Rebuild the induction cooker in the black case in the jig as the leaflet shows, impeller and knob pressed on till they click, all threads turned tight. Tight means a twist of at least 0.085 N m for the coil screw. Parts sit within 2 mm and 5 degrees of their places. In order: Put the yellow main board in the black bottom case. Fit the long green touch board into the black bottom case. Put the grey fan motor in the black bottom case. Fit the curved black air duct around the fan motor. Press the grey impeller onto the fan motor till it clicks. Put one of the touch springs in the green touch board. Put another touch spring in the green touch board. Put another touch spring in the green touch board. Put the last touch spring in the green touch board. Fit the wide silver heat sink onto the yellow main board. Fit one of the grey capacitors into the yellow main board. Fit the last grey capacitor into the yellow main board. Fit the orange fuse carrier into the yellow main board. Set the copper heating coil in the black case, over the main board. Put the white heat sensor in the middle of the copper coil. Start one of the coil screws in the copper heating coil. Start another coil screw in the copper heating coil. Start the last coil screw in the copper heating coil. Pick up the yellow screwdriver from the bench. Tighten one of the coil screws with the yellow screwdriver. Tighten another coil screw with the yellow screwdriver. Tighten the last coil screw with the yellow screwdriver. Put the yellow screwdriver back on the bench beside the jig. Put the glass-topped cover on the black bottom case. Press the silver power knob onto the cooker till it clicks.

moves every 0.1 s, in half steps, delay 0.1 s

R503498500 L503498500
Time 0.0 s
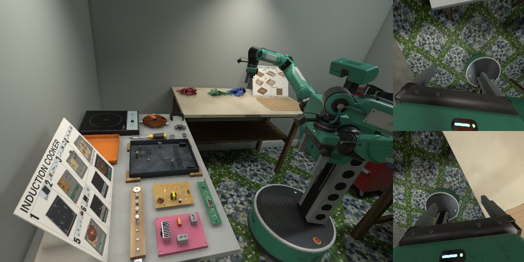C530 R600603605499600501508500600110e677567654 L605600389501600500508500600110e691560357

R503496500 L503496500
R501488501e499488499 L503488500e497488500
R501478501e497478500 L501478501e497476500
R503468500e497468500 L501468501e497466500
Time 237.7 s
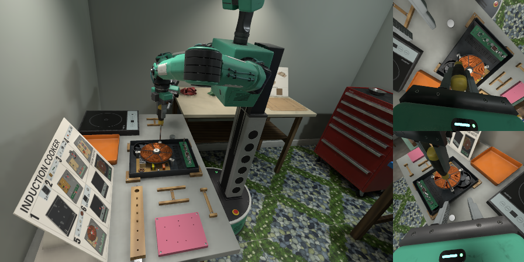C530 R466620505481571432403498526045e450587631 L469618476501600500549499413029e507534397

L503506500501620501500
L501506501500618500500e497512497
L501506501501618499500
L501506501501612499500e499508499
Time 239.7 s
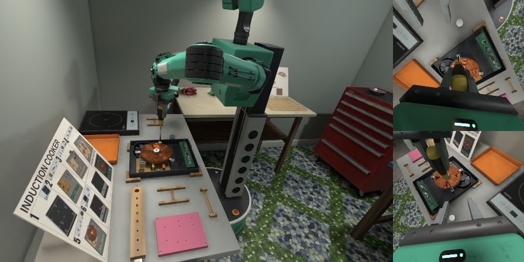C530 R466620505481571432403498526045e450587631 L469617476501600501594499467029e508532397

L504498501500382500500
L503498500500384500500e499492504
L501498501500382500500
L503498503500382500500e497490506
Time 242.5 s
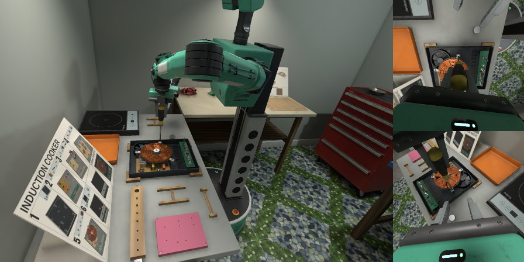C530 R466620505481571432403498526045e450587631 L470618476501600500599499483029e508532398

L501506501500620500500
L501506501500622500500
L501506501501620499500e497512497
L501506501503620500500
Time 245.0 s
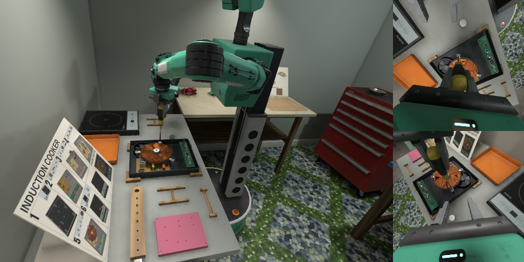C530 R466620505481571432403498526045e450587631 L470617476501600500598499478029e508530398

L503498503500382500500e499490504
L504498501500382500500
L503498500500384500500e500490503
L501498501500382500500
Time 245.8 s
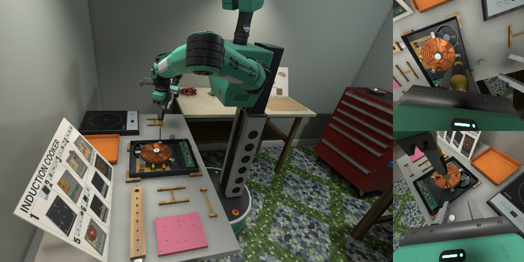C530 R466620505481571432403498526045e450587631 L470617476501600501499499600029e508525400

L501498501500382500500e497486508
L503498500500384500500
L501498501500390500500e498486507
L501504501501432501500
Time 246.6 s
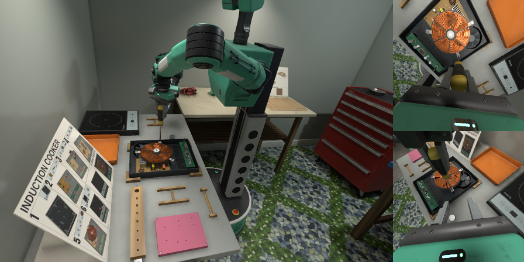C530 R466620506481571432403498526045e450587631 L470618477500600500426500567029e507523401

L503506500500618500500
L501506499500620500500e499518493
L501506499500620500500
L503506500500620500500e499516493
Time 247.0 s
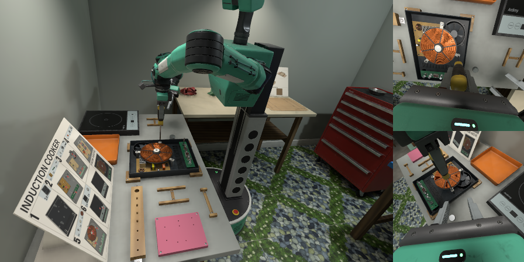C530 R466620505481571432403498526045e450587631 L470618476501600501505499600029e507526400

L503506500501620501500
L501506499500620500500e499516496
L501506499500620500500
L501506501500620500500e496512499
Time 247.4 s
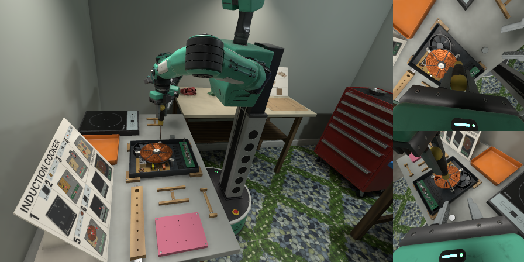C530 R466620505481571432403498526045e450587631 L470618476501600501581499558029e508529399

L501506501500620500500
L501506501500620500500e496512499
L501506499503620500500
L501506499503620500500e502516493
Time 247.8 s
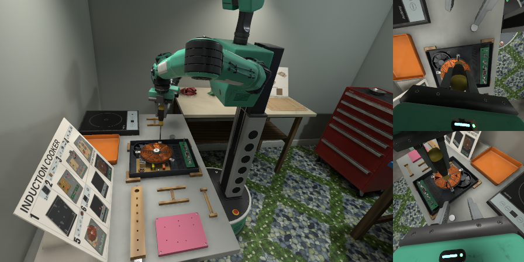C530 R466620505481571432403498526045e450587631 L470618476501600500596499473029e507531398

L501506501501620501500
L503506503500620500500e494512500
L501506501500622500500
L501506501500620500500e499514496
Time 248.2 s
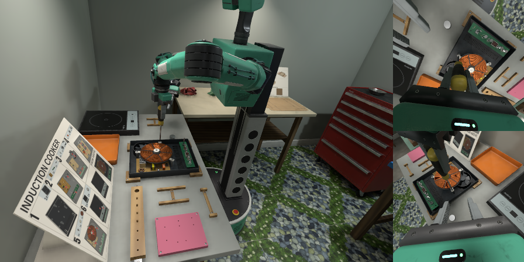C530 R466620505481571432403498526045e450587631 L469618476501600500538499408029e507533398

L503506500501620501500
L503506500501618501500e500512497
L501506501500610500500
L501506501500570500500
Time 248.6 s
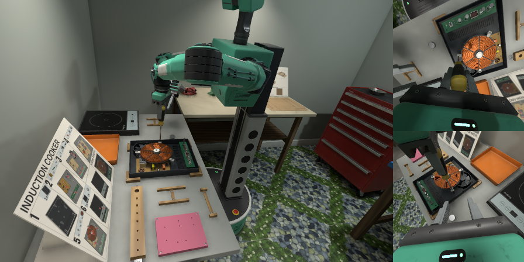C530 R466619505481571432403498526045e450587631 L469618476500600500452500412029e507534397

hold
hold
L503506500500502500500
hold
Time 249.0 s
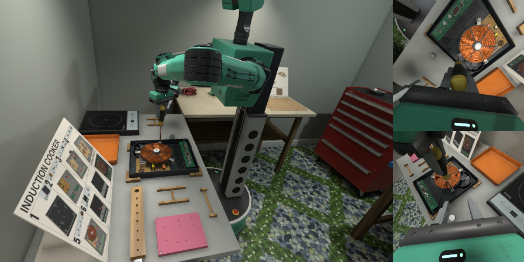C530 R466620505481571432403498526045e450587631 L469618476500600500436500423029e507535397

hold
L503498500
L503494500500492500500
L503492500500450500500e500492503
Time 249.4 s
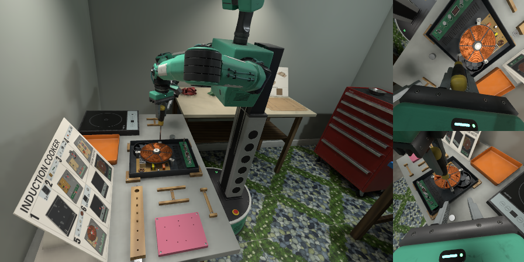C530 R466620505481571432403498526045e450587631 L469618476501600500437500422029e507535397

L503494500500406500500e500488503
L501496501500388500500
L501498501500382500500e497490506
L503498500500384500500
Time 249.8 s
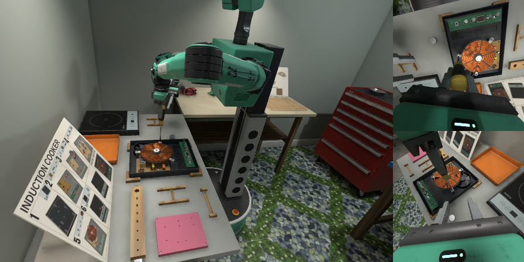C530 R466620505481571432403498526045e450587631 L469617476501600500511500401029e508532398

L503498500500382500500
L503498500500382500500e499492504
L503498500500384500500
L501498501500384500500e499490504
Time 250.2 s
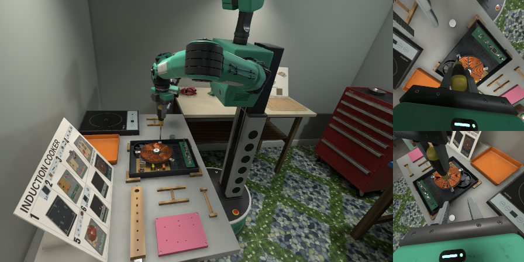C530 R466620505481571432403498526045e450587631 L470617476501600501585500447029e508530398

L503498500500382500500
L503498500499380499500e497490506
L503498500500382500500
L501498501500384500500e497488508
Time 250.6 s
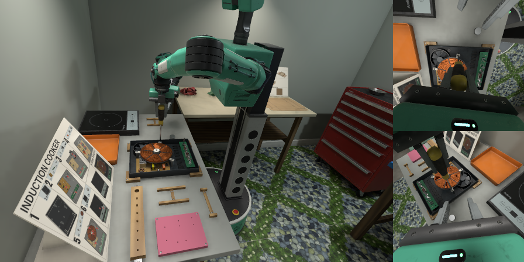C530 R466620505481571432403498526045e450587631 L470617476501600501594499534029e508528399

L503498503500384500500
L503498503500380500500e499488504
L503498500500382500500
L503498500500384500500e498488507
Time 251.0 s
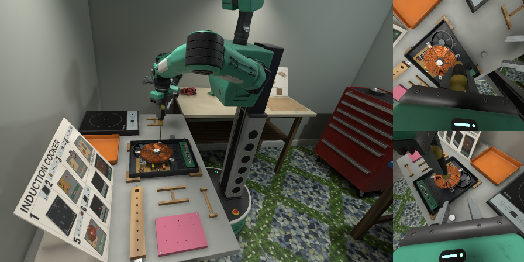C530 R466620505481571432403498526045e450587631 L470617476501600501533499594029e508525400

L501498501500382500500
L503498503500384500500e497486508
L501498501501382501500
L501498501501382501500e498482510
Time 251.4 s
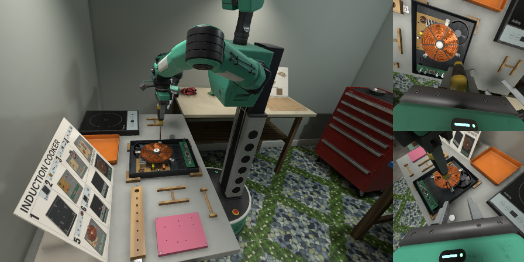C530 R466620505481571432403498526045e450587631 L470618477500600501447500584029e508522402

L501498501500390500500
L501504501500434500500
L503510500500484500500
L503506500500546500500
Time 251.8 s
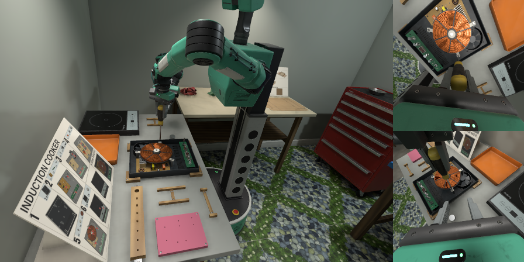C530 R466620506481571432403498526045e450587631 L470618477500600500412500548029e507520403

L503508500500594500500e497518494
L501506499500616500500e499518493
L501506499500620500500
L503506500500622500500e497520491
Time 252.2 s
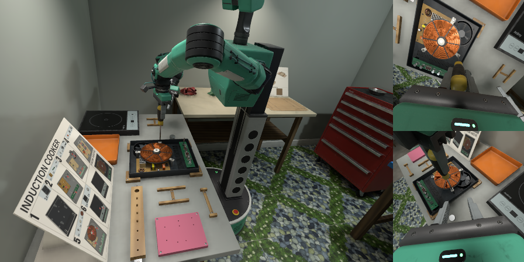C530 R466620506481571432403498526045e450587631 L470618477500600500472500596029e507523401

L503506500500620500500
L501506499500620500500e499516493
L501506499500620500500
L501506499500622500500e497516497
